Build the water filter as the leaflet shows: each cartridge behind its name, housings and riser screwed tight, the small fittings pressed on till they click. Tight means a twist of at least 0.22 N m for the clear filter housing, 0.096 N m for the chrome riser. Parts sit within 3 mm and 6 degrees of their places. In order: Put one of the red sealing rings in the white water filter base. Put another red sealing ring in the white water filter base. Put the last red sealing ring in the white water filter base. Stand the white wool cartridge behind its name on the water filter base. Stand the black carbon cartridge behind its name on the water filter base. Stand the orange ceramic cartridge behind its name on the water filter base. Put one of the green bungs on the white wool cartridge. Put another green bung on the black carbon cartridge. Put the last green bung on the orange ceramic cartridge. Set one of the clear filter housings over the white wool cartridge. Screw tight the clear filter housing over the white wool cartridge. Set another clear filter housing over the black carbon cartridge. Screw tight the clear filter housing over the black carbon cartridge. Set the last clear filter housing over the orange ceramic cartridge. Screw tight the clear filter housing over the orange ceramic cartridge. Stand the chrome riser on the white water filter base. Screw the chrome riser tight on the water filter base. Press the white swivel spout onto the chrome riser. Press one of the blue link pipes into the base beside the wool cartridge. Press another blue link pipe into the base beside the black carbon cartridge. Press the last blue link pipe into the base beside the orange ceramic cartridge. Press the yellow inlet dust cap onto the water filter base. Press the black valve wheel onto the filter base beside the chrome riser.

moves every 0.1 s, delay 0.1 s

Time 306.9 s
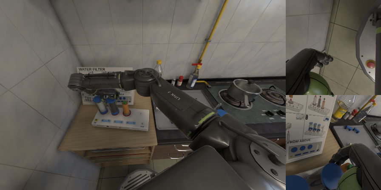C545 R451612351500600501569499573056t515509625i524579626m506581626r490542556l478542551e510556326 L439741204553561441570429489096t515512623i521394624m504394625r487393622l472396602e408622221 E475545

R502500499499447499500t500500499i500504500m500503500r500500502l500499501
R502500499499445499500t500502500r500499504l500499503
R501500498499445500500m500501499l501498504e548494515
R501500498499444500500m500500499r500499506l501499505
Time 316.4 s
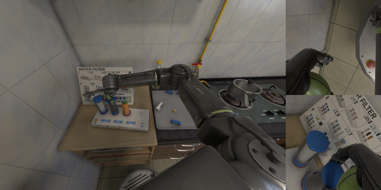C545 R450612351500600500465500594048t515514624i525577626m506578626r491541558l479540552e535560335 L439740204553561441570429489096t515512623i521394624m504394625r487393622l472396602e407622221 E475545

R501497501501551500500r499501499l500501499e455502489
R502497501501551500500
R503497501501545500500t508527495r499501499l500501499e462499486
R502499499500486500500t515527495i497488498r500501499l500501499
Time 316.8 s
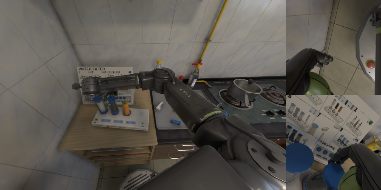C545 R451612351500600500535500594047t503515623i526575626m507578626r490542557l478541551e518560330 L439740204553561441570429489096t515512623i521394624m504394625r487393622l472396602e407621221 E475545

R501499498t519527495
R502499499500485501500
R498499499t505529494i498486497m501489497
R497499499
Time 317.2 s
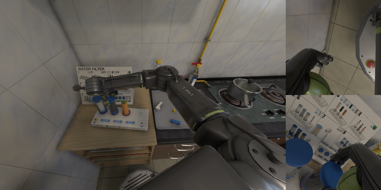C545 R450611351499600500508500600049t515513625i524577626m505576625r490543556l478542551e524559332 L438739205553561441570430489096t515512623i521394624m504394625r487393622l472396602e405621221 E475545

R497499499500500500500
R498499499500502500500
R498499499500504501500
R498499499500507501500
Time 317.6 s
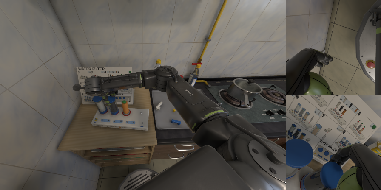C545 R450611351500600500512500599049t513513624i524577626m506577626r490543556l478542551e523560332 L438739205553561441570429489096t515512623i521394624m504394625r487393622l472396602e406621221 E475545

R498499499500509501500
R499499499501510500500
R499499499501510500500t509528494m500487496
R499498499500511501500
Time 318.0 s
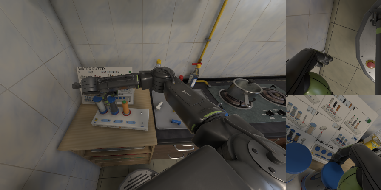C545 R450612351500600500526500597048t509514624i525576626m506578626r490543556l478542551e520560331 L439739205553561441570429489096t515512623i521394624m504394625r487393622l472396602e406621221 E475545

R500498499500510501500t513528494
R501499499500500500500t515528494m499486496
R502499499500496500500
Rt516527494i496486497m499485496
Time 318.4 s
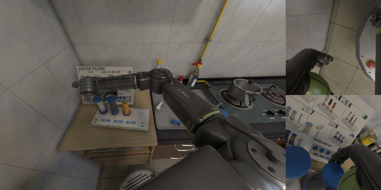C545 R451612351500600500529500596048t510515624i526576626m506578625r490543556l478542551e519561330 L439740204553561441570429489096t515512623i521394624m504394625r487393622l472396602e406621221 E475545

R501499500
hold
Rt514525496i497487498m500487497
Rt507511499i499494499m500494499
Rt500499500i500501500m500501500
Rt499498500i500503500m500503500
Rt500496500i500505500m500505500
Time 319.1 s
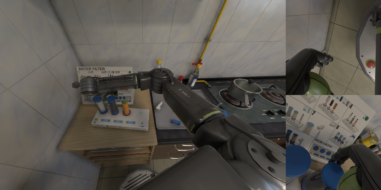C545 R450612351499600500528500596051t511512624i525577625m506579626r490543556l478542551e519561330 L439740204553561441570429489096t515512623i521394624m504394625r487393622l472396602e406621221 E475545

Rt502489500i499514500m500512500r500498502l500499501
Rt503489500r500498506l501498505
Rt503494500r500500505l500499504
Rr500500503l500499503
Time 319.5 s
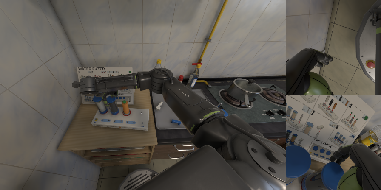C545 R450612351499600500529500596074t513502624i524591626m506591626r490541560l479540554e519561330 L439740204553561441570429489096t515512623i521394624m504394625r487393622l472396602e406621221 E475545

Rt502501500r500500502l500500502
R501498499r500500502
R501490499r500500502l500500502
R502479499r500500502
R503475500500498500500r500500502l500500502
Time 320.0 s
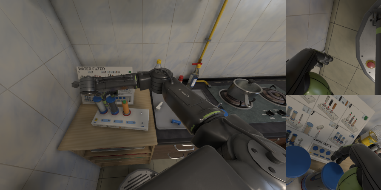C545 R450610351500600500529500596075t515502624i524592626m506592626r490541563l478540557e519560330 L439740204553561441570429489096t515512623i521394624m504394625r487393622l472396602e406621221 E475545

R505479499500495500500
R515483499500491500500r500499501l501500501e519482506
R527485498500487500500r500499501e536479511
R540488496499485500500e548484511
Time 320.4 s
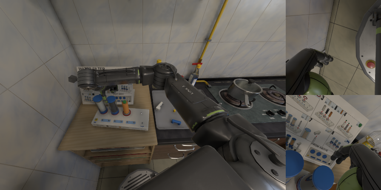C545 R453601351500600500522500598075t515502624i524592626m506592626r490541565l478540559e524554332 L439740204553561441570429489096t515512623i521394624m504394625r487393622l472396602e406621221 E475545

R550492495499485500500l500499501
R555496494499485500500
R554497494499485500500
R552500494499483500500
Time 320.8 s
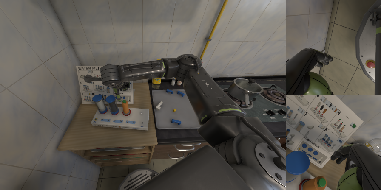C545 R472597349499600501500499600075t515502624i524592626m506592626r490540566l478539560e548549336 L439739204553561441570429489096t515512623i521394624m504394625r487393622l472396602e405621221 E475545

R550500495499482500500
R548499495499482500500
R547499495499482500500
R545499495499481500500
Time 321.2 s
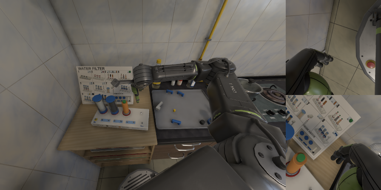C545 R496597346499600500470500596075t515502624i524592626m506592626r490540566l478539560e583552327 L439739204553561441570429489096t515512623i521394624m504394625r487393622l472396602e405621221 E475545

R544499495499481500500
R543499495500482500500
R543499495500482500500
R543499495499481500500
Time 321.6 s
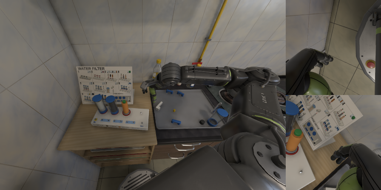C545 R512597344500600500448500586075t515502624i524592626m506592626r490540566l478539560e601553315 L438739204553561441570429489096t515512623i521394624m504394625r487393622l472396602e405621221 E475545

R542499495499481500500
R542499496500481500500
R541499496500481500500
R541499496500481500500
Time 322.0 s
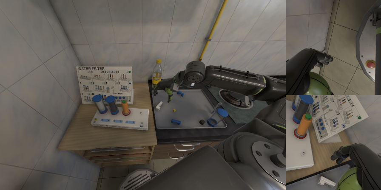C545 R533597342500600500424500565075t515502624i524592626m506592626r490540566l478539560e619554290 L438739205553561441570430489096t515512623i521394624m504394625r487393622l472396602e405621222 E475545

R541499496500481500500
R541499496500481500500
R540499495500481500500
R540499495500481500500
